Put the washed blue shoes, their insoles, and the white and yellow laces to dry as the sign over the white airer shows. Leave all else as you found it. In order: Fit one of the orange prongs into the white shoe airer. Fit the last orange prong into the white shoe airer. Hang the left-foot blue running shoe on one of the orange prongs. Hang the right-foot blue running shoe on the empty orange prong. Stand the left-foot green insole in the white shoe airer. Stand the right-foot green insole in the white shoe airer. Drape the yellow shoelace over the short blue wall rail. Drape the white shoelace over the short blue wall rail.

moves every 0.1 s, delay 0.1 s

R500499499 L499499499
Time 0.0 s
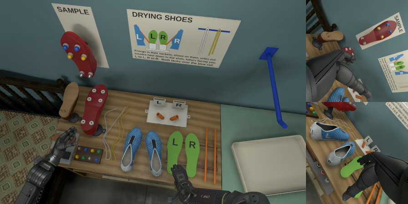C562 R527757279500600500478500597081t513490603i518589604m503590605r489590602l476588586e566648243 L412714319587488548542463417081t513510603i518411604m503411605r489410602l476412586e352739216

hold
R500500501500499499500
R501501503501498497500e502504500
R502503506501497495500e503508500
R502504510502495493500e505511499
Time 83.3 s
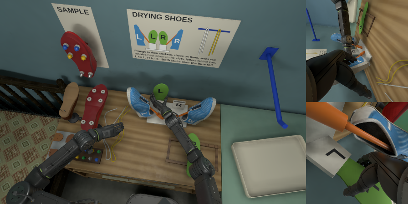C562 R510763399515510598401505515073t514496604i518581606m504582605r489584602l477580590e557741286 L447748340499577564400500497081t513510603i517413605m504410605r490410602l477412585e376713257

Rt500494499i500507499m500508500r500506500l499508496
Rt499494499
Ri500505499
hold
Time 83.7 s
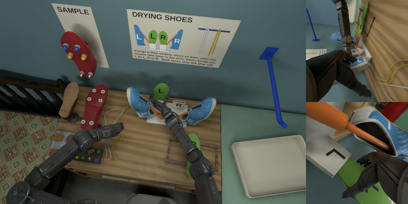C562 R510763399515509598401505515081t513490603i518588605m504589605r489590602l476588586e557741286 L447748340499577564400500497081t513510603i517413605m504410605r490410602l477412585e376713257

hold
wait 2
R501499497
R503499494 L504500498499501500500
R506498489 L511502497497501500500
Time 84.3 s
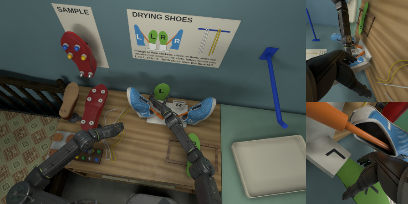C562 R510763399515510598401505515081t513489603i518588605m504590605r489590602l476588586e557741286 L447748340499577564400500497081t513510603i517413605m504410605r490410602l477412585e376713257

R509497483499500501500 L522506495494502500500
R513495477498500502500 L535510493490503500500
R516489474495501504500 L547513491487505499500
R518482472492503507500 L555515490485507498500
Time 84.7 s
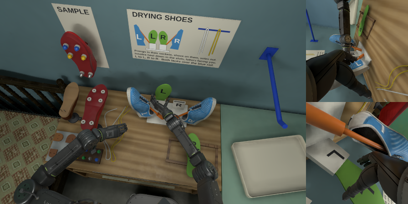C562 R513762393515511598401504515081t513489603i518588605m504590605r489590602l476588586e565747280 L455751338500582558400500500081t513510603i517413605m504410605r490410602l477412585e382725264

R520474472489504509500 L558517490485508498500
R523469471487504511500 L559518490484508497500
R528466468486504511500 L559518490484509497500
R532466465486504511500 L559519489484509497500
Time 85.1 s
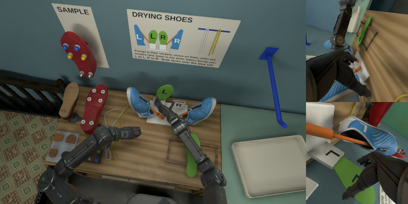C562 R520755383518526595402496519081t513489603i518588605m504590605r489590602l476588586e576750274 L474758335507591541400504509081t513510603i517413605m504410605r490410602l477412585e396738276

R535469462487504510500 L559519489485509497500
R538473461488504510500e535498479 L559519488486509497500e543513528
R541477460489505509500 L558519488486509497500e543509527
R543482460489506509500 L558520488486508498500e544507525
